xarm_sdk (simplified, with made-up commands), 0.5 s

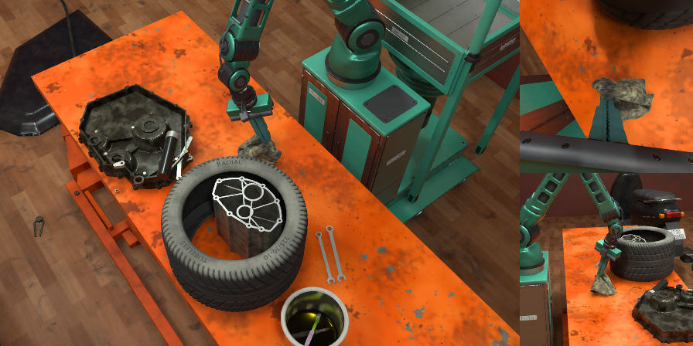R 624 -40 102, -26 21 -94, 70 -63 -33, 2. Camera 1283 807 1395, -35 -47 -81, -80 60 1
arm.set_servo_cartesian([624.2, -40.1, 102.4, -160.8, 1.0, 48.3])
arm.set_gripper_position(15)

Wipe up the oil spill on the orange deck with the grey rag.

arm.set_servo_cartesian([595.9, -5.0, 50.4, -160.9, 0.9, 48.2])
arm.set_gripper_position(0)
